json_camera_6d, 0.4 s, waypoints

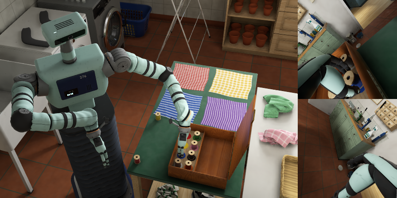R -210 269 1581, 5 72 70, 39 63 -67, 81, tips 13 -10 103, 18 89 104, 3 90 105. L 171 278 1823, 5 72 70, 13 -69 71, 41, tips 13 -13 104, 17 -66 105, 3 -66 106. Base. Camera 1550, -5 -72 -69
{"right": {"position": [-0.210, 0.269, 1.581], "rotation": [0.920, -0.303, 0.249, 0.389, 0.627, -0.674], "gripper": 0.081, "thumb": [0.013, -0.010, 0.103], "index": [0.018, 0.089, 0.104], "middle": [0.003, 0.090, 0.105]}, "left": {"position": [0.171, 0.278, 1.823], "rotation": [-0.990, -0.060, 0.128, 0.134, -0.695, 0.707], "gripper": 0.041, "thumb": [0.013, -0.013, 0.104], "index": [0.017, -0.066, 0.105], "middle": [0.003, -0.066, 0.106]}, "base": [0.000, 0.000, 0.000]}

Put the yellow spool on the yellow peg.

{"right": {"position": [-0.210, 0.269, 1.581], "rotation": [0.920, -0.303, 0.248, 0.389, 0.627, -0.675], "gripper": 0.081, "thumb": [0.013, -0.010, 0.103], "index": [0.018, 0.089, 0.104], "middle": [0.003, 0.090, 0.105]}, "left": {"position": [0.163, 0.235, 1.801], "rotation": [-0.990, -0.056, 0.127, 0.130, -0.695, 0.707], "gripper": 0.044, "thumb": [0.013, -0.011, 0.104], "index": [0.018, -0.068, 0.105], "middle": [0.003, -0.067, 0.106]}, "base": [0.000, 0.000, 0.000]}
